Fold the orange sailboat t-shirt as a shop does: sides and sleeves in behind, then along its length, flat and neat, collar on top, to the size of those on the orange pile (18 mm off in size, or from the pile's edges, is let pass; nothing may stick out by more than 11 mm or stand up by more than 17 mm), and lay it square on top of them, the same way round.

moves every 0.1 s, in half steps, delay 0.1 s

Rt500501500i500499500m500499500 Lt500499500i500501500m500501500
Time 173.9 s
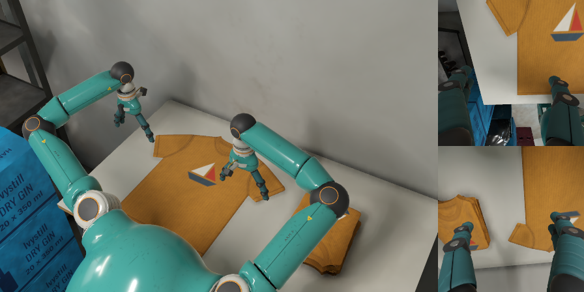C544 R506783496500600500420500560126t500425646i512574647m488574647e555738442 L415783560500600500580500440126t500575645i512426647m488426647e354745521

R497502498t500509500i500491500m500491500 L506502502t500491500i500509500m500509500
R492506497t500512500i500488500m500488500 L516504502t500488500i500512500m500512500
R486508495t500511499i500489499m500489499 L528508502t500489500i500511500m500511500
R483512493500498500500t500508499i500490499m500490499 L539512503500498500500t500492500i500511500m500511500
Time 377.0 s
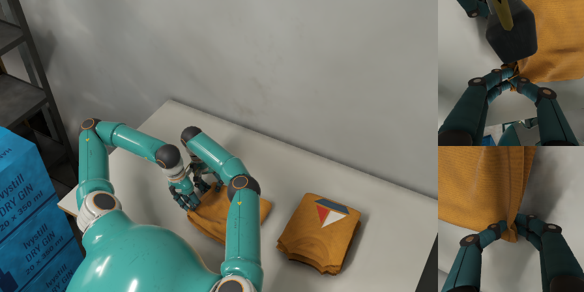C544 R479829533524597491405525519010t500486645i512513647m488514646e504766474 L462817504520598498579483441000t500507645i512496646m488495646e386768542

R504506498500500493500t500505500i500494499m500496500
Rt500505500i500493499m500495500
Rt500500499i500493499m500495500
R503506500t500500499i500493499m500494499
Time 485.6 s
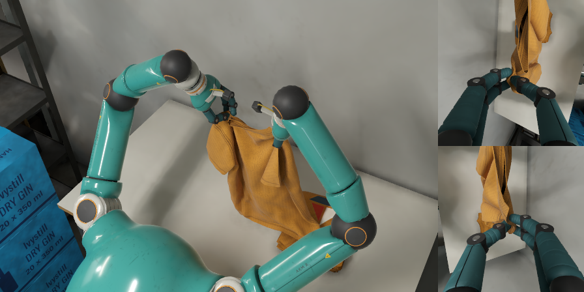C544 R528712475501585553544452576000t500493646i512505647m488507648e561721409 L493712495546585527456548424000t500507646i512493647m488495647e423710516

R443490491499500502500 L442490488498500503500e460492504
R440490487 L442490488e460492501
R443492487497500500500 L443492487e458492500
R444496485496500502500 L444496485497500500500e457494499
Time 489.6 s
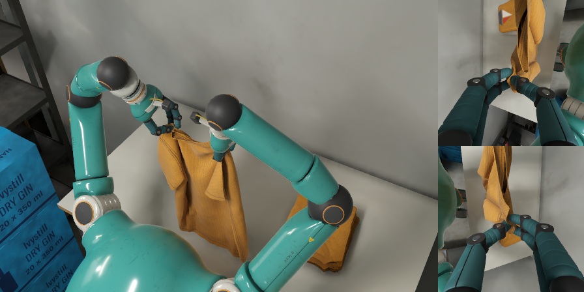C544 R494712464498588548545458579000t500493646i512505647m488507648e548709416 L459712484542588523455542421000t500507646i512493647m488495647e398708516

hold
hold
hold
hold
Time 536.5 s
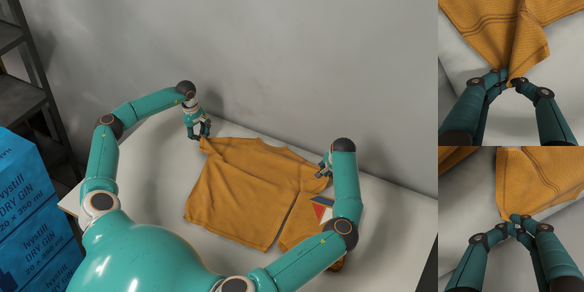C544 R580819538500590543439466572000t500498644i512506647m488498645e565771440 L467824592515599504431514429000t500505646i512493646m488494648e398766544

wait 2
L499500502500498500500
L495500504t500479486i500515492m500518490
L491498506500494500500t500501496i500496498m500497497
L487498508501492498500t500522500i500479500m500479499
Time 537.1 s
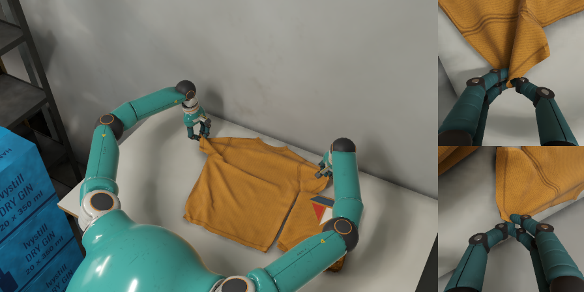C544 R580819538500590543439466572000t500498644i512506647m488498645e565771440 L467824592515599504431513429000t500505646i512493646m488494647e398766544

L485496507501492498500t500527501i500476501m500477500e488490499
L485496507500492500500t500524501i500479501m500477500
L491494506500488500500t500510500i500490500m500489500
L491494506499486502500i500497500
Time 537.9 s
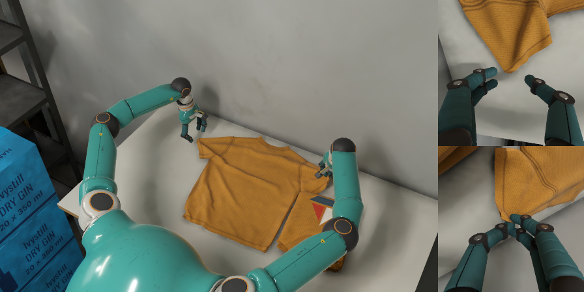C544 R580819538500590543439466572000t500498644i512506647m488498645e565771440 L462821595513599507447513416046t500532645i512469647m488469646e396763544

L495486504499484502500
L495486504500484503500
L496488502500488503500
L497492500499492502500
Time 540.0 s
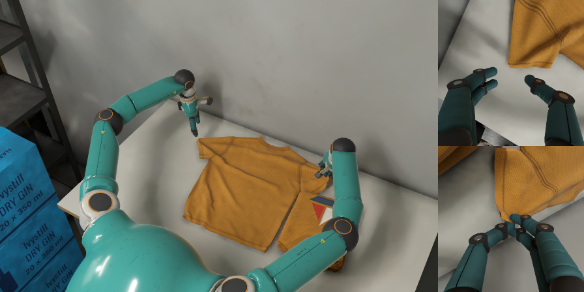C544 R580819538500590543439466572000t500498644i512506647m488498645e565771440 L463813595508599508511508401046t500532645i512469647m488469646e399760543

L504496501500470497500
L504498501498470499500
L506498499497470498500
L504500498500470497500
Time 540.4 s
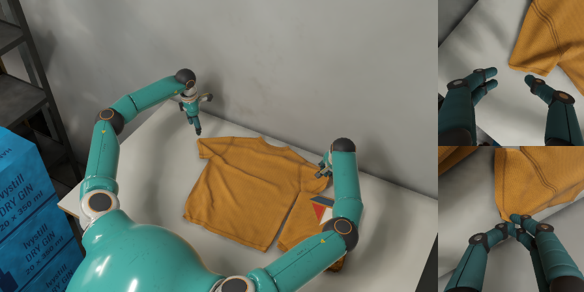C544 R580819538500590543439466572000t500498644i512506647m488498645e565771440 L464812595507599509536506407046t500532645i512469647m488469646e401760543

L503500500500468497500e500492500
L503500500500468497500
L506500499500470497500
L506502499500470497500
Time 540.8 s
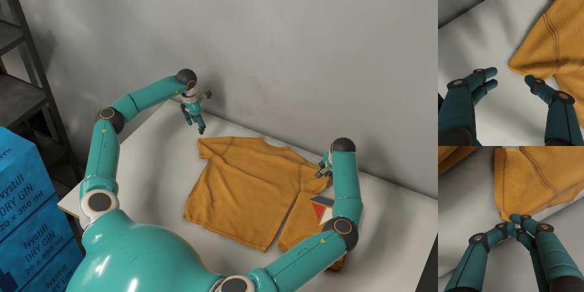C544 R580819538500590543439466572000t500498644i512506647m488498645e565771440 L464812595507599510555505416046t500532645i512469647m488469646e401759543

L504500501500470497500
L503498500500470497500
L503500500501468498500
L504500501501468498500
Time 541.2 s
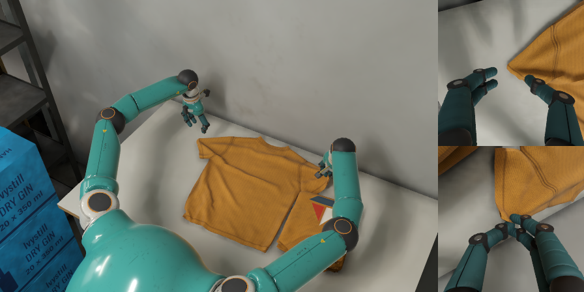C544 R580819538500590543439466572000t500498644i512506647m488498645e565771440 L465812595507599511573503431046t500532645i512469647m488469646e401759543

L506500499500470497500
L503500500500470497500
L503500500500470497500
L503500500500472497500
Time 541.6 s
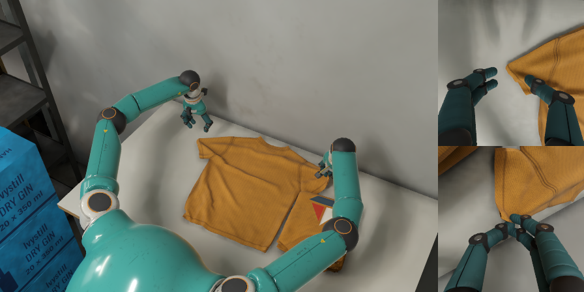C544 R580819538500590543439466572000t500498644i512506647m488498645e565771440 L466812595505599513587502450046t500532645i512469647m488469646e402759543

L503500502500476497500
L502500501500482500500
L502500501500488500500
L501500498500494500500
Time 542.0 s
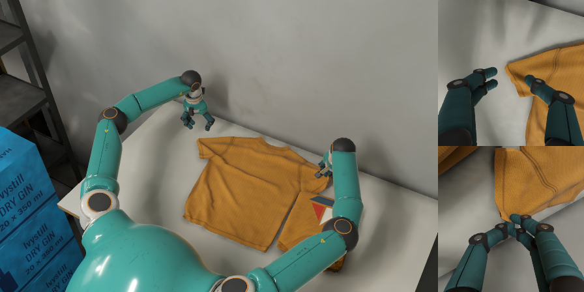C544 R580819538500590543439466572000t500498644i512506647m488498645e565771440 L466812595504599513594501466046t500532645i512469647m488469646e403759543

hold
L500500500
hold
Lt500496500i500504500m500504500
R496494502 L500502500i500503500m500503500
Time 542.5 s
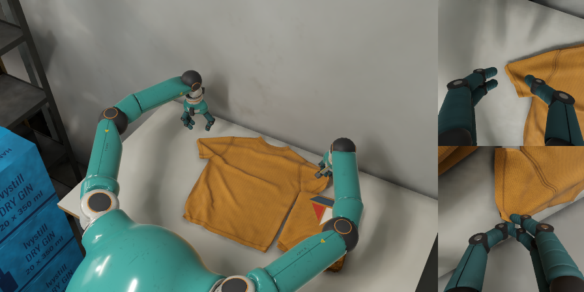C544 R580819538500590543439466572000t500498644i512506647m488498645e565771440 L466812595504599513594501466044t500531645i512470647m488470646e403759543

R492488504500498500500 L500504500t500486497i500510498m500510498
R488480506501498498500 L500506500498498499500t500496500i500503500m500502500
R487476508500498497500 L500508500t500488497i500510498m500510498
R483472510499498494500 L497508500t500505501i500498501m500498501
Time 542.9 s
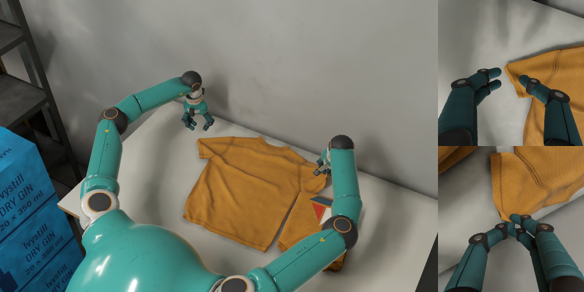C544 R578816539501590543438466571000t500498644i512506647m488498645e565770440 L466813595504599513594500467030t500523644i512476646m488476646e403759543

R478468514499498494500 L497510500
R473462518501496496500 L499512502498498499500
R467460519499496494500 L500512500
R465462522500496493500 L500514500497498500500
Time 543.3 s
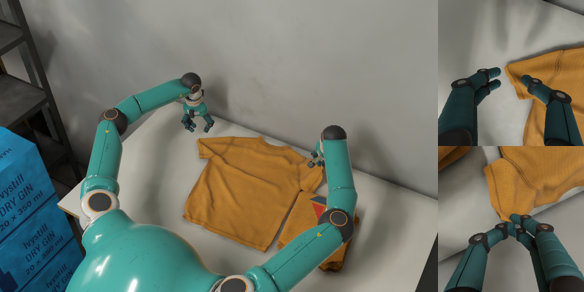C544 R572807543503590543435470570000t500498644i512506647m488498645e561765444 L466816595505599512595499468035t500527645i512475647m488475646e403760544

R462464522500496493500 L497514500497498500500
R458466524499496494500t500527482 L497514500498498499500
R457468526500496493500 L497512500498498499500
R456470528500494493500 L500512500497498500500
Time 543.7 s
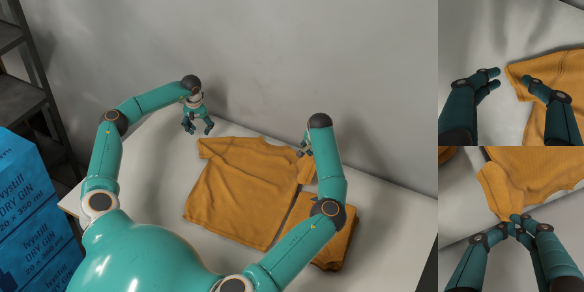C544 R564800547506590543432473568000t500498644i512506647m488498645e557761448 L466818595505599510595499469036t500527645i512474647m488474646e403761544

R453470528500494493500e467474526 L500512500497498500500
R450474529500494493500 L500514500498498499500
R450478529500494493500 L497512500497498498500
R450486529502494494500 L497510500
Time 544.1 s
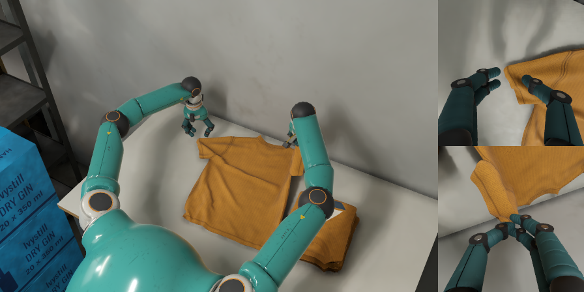C544 R554794553509590543427477564000t500498644i512506647m488498645e550757454 L466821595505600509596498471036t500527645i512474647m488474646e404763544

R453492528501494496500 L499510502497498500500
R454502526501494498500 L500510500
R454512526504492501500 L500510500498498499500
R454522526505492503500 L500510500498498499500
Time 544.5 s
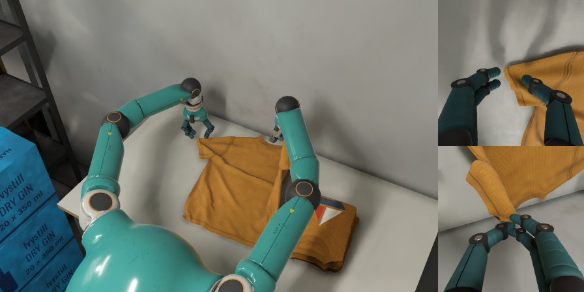C544 R544793559510589544424478561000t500498644i512506647m488498645e543756460 L465823595505600507596497472036t500527645i512474647m488474646e404764544

R454528526505494503500 L500510500
R454534526505494503500 L500510500497498500500
R456536528505494503500 L499510502
R457536526503494502500 L502508501
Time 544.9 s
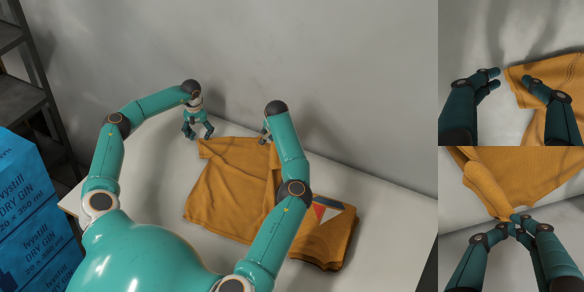C544 R533801566504588548421474555000t500498644i512506647m488498645e536761464 L465826595505600505596496474036t500527645i512474647m488474646e405765544

R458538524502494504500 L500508500
R459536523504494505500 L500508500499500502500
R459536523504494505500 L500508500497498500500
R462536522504494505500 L502506501
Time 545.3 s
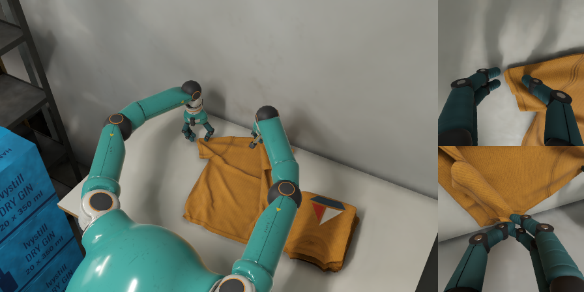C544 R524808571500587550420470552000t500498644i512506647m488498645e532765467 L465827595505600504596497474036t500527645i512474647m488474646e405766544

R465536522502496504500 L499506502
R470534518503496502500 L500506500
R472530515503496502500 L500506500499500502500
R479526512502496504500
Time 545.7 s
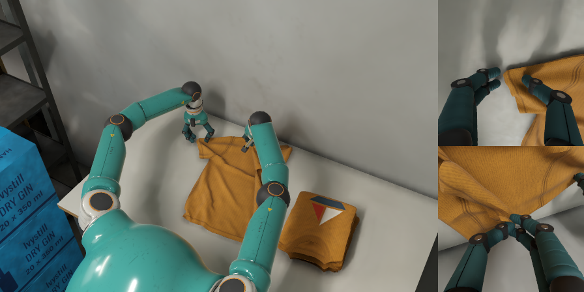C544 R517816575496586551419467548000t500498644i512506647m488498645e524769470 L465829596505600504597496475036t500527645i512474647m488474646e406767544

R482522512 L501502498
R487518508502498501500 L500502500
R488512506
L500502500498500499500
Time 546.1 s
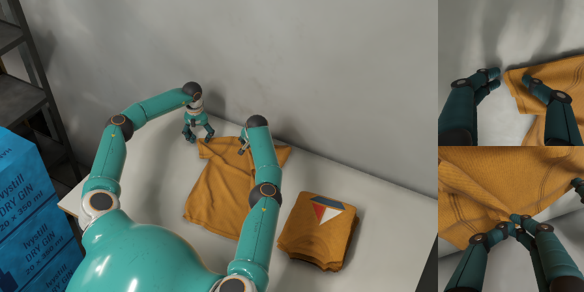C544 R513820577494585552418466546000t500498644i512506647m488498645e519772472 L465829596504600503597497475036t500527645i512474647m488474646e407767544

hold
L500500500
hold
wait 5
R505496496
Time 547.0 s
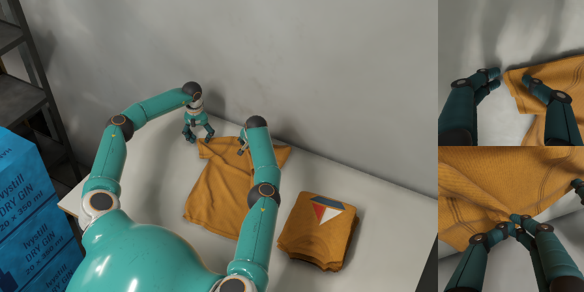C544 R513820577494585552418466546000t500498644i512506647m488497645e518772472 L466829596505600502597496475036t500527645i512474647m488474646e407767544

R510490493500502500500
R515484489498502499500 L500502500500500497500
R519478487498502499500e533482489
R524472483498504499500 L498502499500500497500
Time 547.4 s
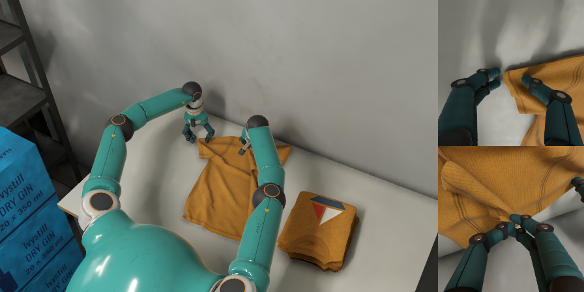C544 R516818576495585552419466547000t500498644i512506647m488497645e524770470 L466829596506600502597495475036t500527645i512474647m488474646e406767544

R531470478498506499500 L498502499500500497500
R536466474498506499500 Lm500499501
R541462473497504498500
R545462471497506498500
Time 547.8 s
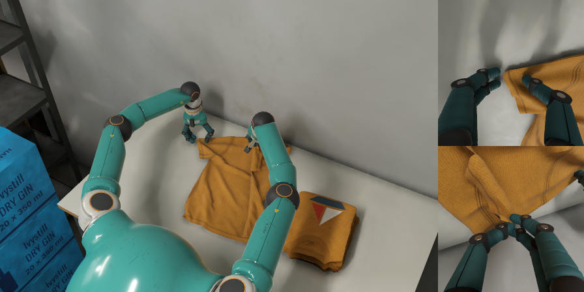C544 R521812571497586552420467550000t500498644i512506647m488497645e532767467 L465829595507600502597494475035t500527645i512474647m488475646e405768544

R545466471497506498500
R546468469495506497500
R548466470495508497500 Lm500498501
R551468470495508497500e530474475
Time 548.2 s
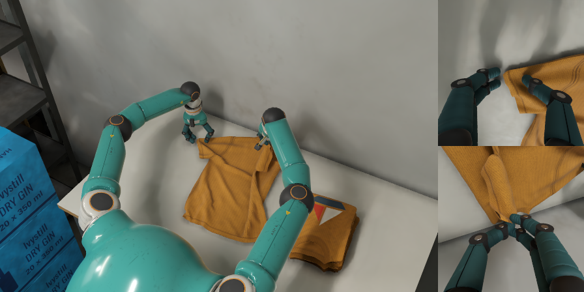C544 R531804565502587549422470555000t500498644i512506647m488497645e540763463 L465829595507600502597494475035t500527645i512474647m488475646e405768544

R551472470495508497500 Le500494500
R551478470495508497500
R551486470495506497500
R552500468497506500500 Lm500498501
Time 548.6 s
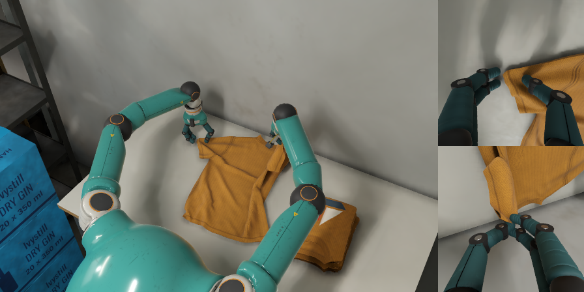C544 R544797557507589546425475561000t500498644i512506647m488497645e548758456 L465829595507600502597494475036t500527645i512474647m488475647e405767544

R554510469498506503500
R555518468497504505500 Lm500497501
R554522469498504506500
R554528469498504506500
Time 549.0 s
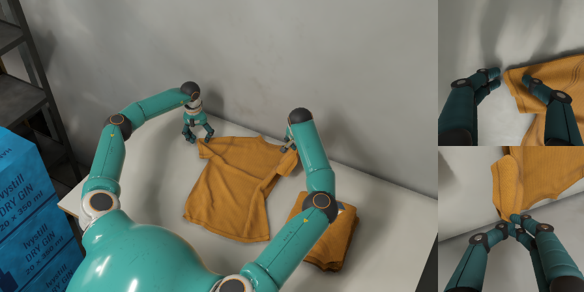C544 R554799551507590544427475564000t500498644i512506647m488497645e554760452 L465829595507600502597494475036t500527645i512474647m488475647e405767544

R551532473498504506500
R548534473498504506500
R546534474500502507500e525516471 Lm500497501
R545536475501502508500e524516473
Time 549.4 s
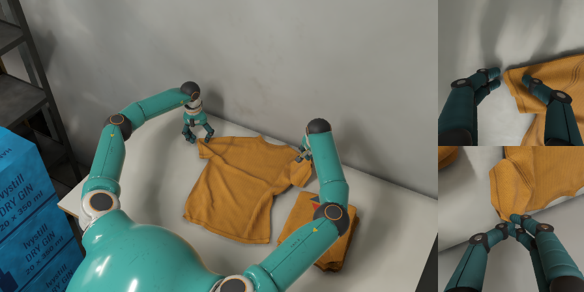C544 R565806544504590543430472566000t500498644i512506647m488497645e560764446 L465829595507600502597494475036t500527645i512474647m488475647e405767544

R541542477502502511500
R537544479500500510500 Lm500496501
R534538483503500507500
R525534486503500507500
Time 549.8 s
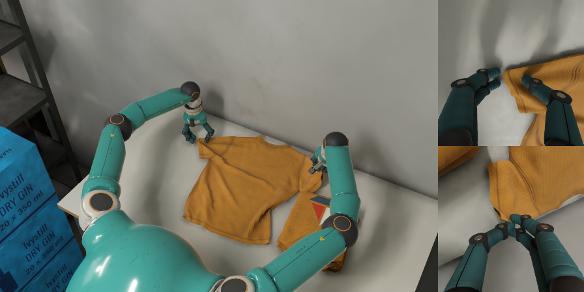C544 R574815539498590543433467566000t500498644i512506647m488497645e565769440 L465829595507600502597494475036t500527645i512474647m488474647e405767544

R520530489501502506500
R515522493500502503500
R511516495500500503500
R507510497
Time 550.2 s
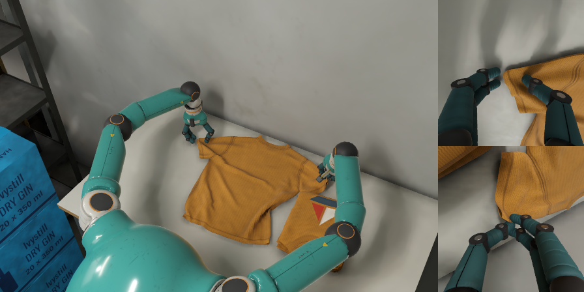C544 R579821537495589545435463567000t500498644i512506647m488497645e566773438 L465829595507600502597494475036t500527645i512474647m488474647e405767544

hold
hold
hold
hold
L500494500
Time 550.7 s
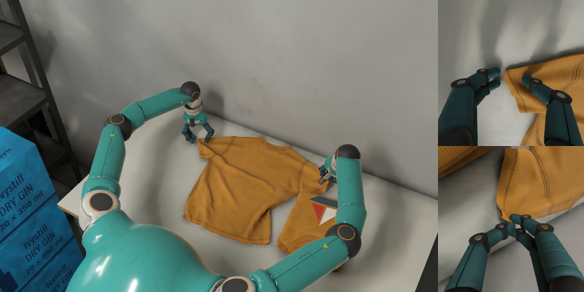C544 R579822536494589545435463566000t500498644i512506647m488497645e567774437 L465829595507600502597494475036t500527645i512474647m488474647e405767544

L498484499
L500472497503502500500m500499500
L501464496m500502499
L502458494504504501500
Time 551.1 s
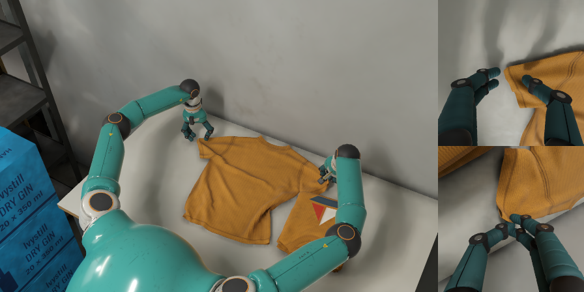C544 R579822536494589545435463566000t500498644i512506647m488497645e567774437 L465825595507600503596494474037t500527645i512474647m488471647e405765544

L503456490504506501500
L503456482504508501500m500501500
L508456471503512500500m500501500
L516454457502516501500
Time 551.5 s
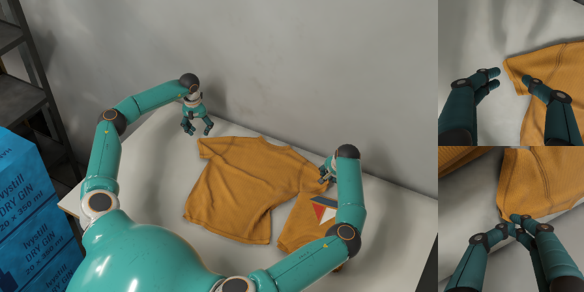C544 R579822536494589545435463566000t500498644i512506647m488497645e567774437 L466814591507600506594495467036t500527645i512474647m488473647e401759543

L522454442503516502500
L527458431503516502500
L529462425503516502500
L531470422503516502500
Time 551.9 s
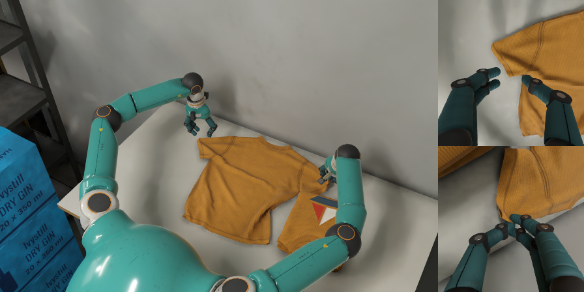C544 R579822536494589545435463566000t500498644i512506647m488497645e567774437 L471805577506599508590498456036t500527645i512474647m488474647e399755543

L530474423502516501500
L529482428500516503500
L528486429502518501500e514484498
L528488429500518500500e512482496
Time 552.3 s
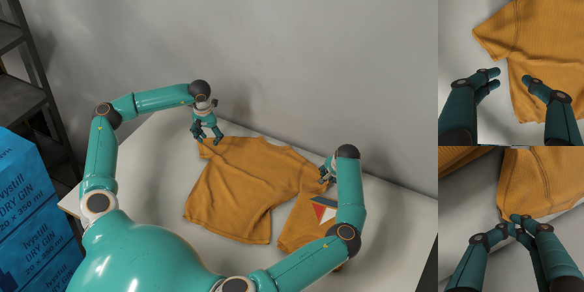C544 R579822536494589545435463566000t500498644i512506647m488497645e567774437 L478800560506599510583500445036t500527645i512474647m488474647e401752542

L528488429500518500500e517486497
L531492429502518501500
L532492427503518500500
L529490428501518498500
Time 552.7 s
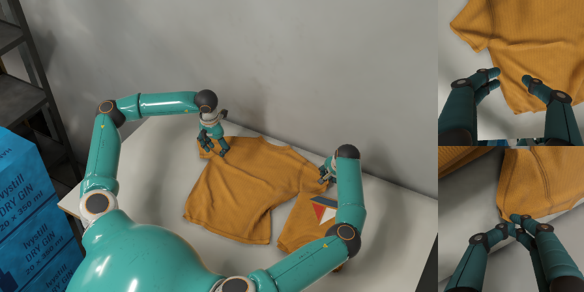C544 R579822536494589545435463566000t500498644i512506647m488497645e567774437 L483799547507599510576501435036t500527645i512474647m488474647e404750542

L529492428500518500500
L532494427500518500500
L533494425500518500500
L532494427502518501500
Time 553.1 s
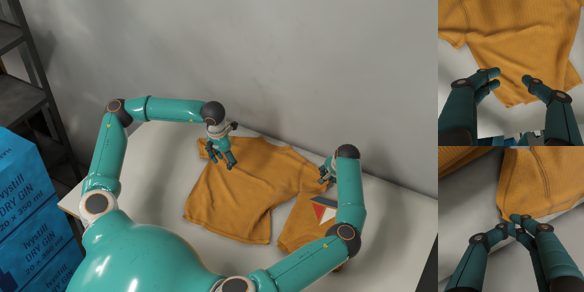C544 R579822536494589545435463566000t500498644i512506647m488497645e567774437 L491797529509599510565502424036t500527645i512474647m488474647e413748541

L534496428503518500500
L534498428501518498500
L532498430500518500500e549490486
L532502430502518501500e550490484
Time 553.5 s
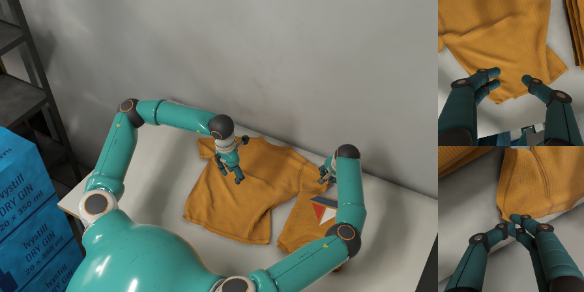C544 R579822536494589545435463566000t500498644i512506647m488497645e567774437 L498796513510599510555503416036t500527645i512474647m488474647e424746538

L532506430502518501500e553490481
L532510430502518501500
L533514433502518501500
L532518437500518500500
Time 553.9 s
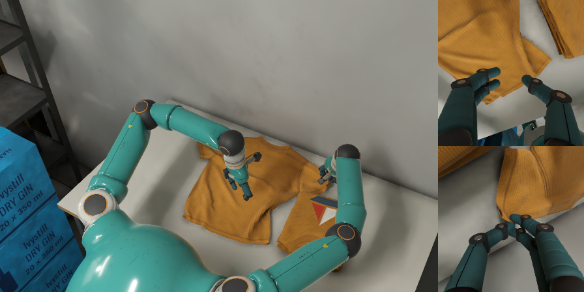C544 R579822536494589545435463566000t500498644i512506647m488497645e567774437 L504798500510599511544505410036t500527645i512474647m488474647e433745535

L529520442500516500500
L525520447501514498500
L522518455503512500500
L519514462502510501500
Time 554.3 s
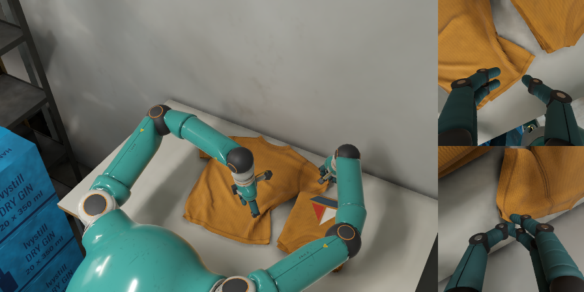C544 R579822536494589545435463566000t500498644i512506647m488497645e567774437 L510802487512599511533506406036t500527645i512474647m488474647e444747530

L516512470500508500500
L512510476500508500500
L508508481500506500500
L505504489
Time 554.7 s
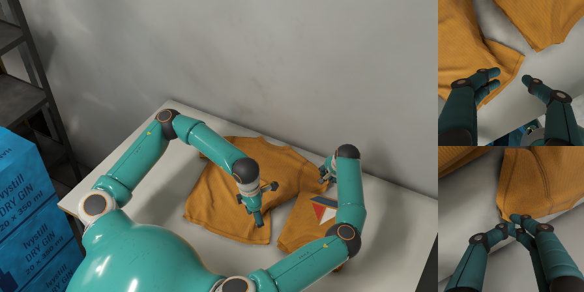C544 R579822536494589545435463566000t500498644i512506647m488497645e567774437 L513804481511599510527507404036t500527645i512474647m488474647e450748526

hold
hold
hold
L502506501500504500500
L504514501499506502500
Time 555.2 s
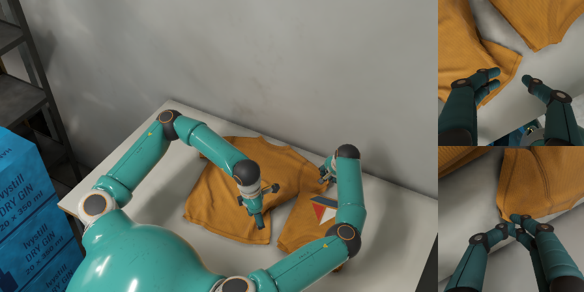C544 R579822536494589545435463566000t500498644i512506647m488497645e567774437 L513805480512599510527507404036t500527645i512474647m488474647e451748525

L509522501499510504500
L510528503499512504500
L510532503498516506500
L510536503498518506500
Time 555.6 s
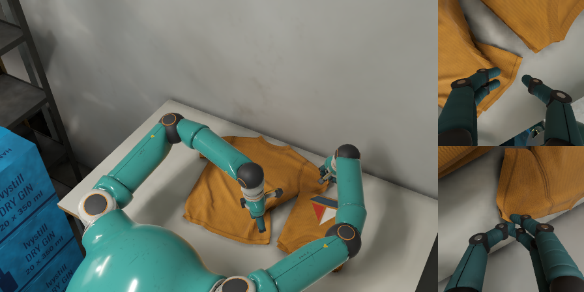C544 R579822536494589545435463566000t500498644i512506647m488497645e567774437 L515810481510599509519507402036t500527645i512474647m488474647e453751525

L510536503498518506500
L509534501498518506500
L506534502498516506500
L504532501497514505500
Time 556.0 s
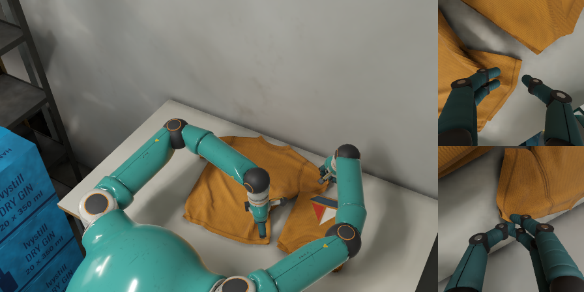C544 R579822536494589545435463566000t500498644i512506647m488497645e567774437 L517818481505600506503506400036t500527645i512474647m488474647e456758525

L503532500497508505500
L503532500499504504500
L503528500499504504500
L501524498498504506500
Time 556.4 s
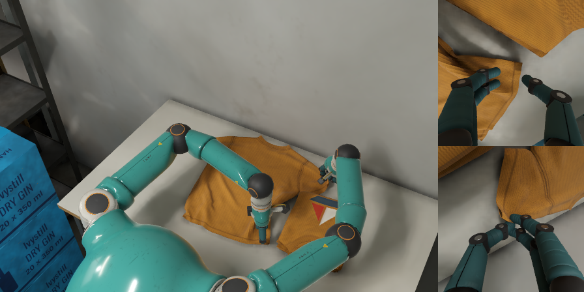C544 R579822536494589545435463566000t500498644i512506647m488497645e567774437 L518824481502600504499504400036t500527645i512474647m488474647e457761524

L500520500
L500518500
L500514500
L500510500
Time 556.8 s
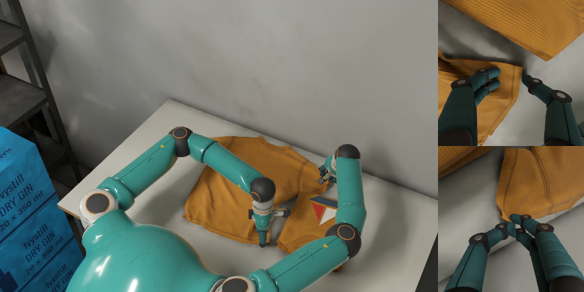C544 R579822536494589545435463566000t500498644i512506647m488497645e567774437 L518829481500600503497503400036t500527645i512474647m488474647e458764524

hold
L500504500
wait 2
R500500500 L500506500497500500500t500496500i500505500m500505500
L501508498493500500500
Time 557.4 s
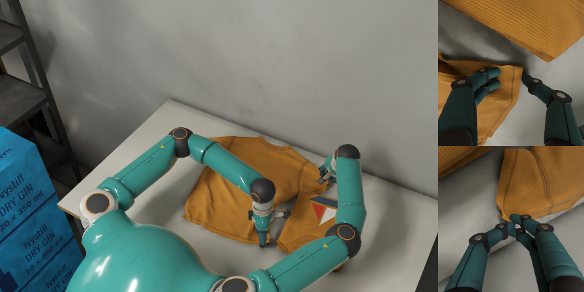C544 R579822536494589545435463566000t500498644i512506647m488497645e567774437 L518829481500600503497503400035t500527645i512475647m488474646e458765524

L500510497
L499510494496500502500t500496500i500505500m500504500
Lt500496500m500504500
L500510493t500496500i500504500
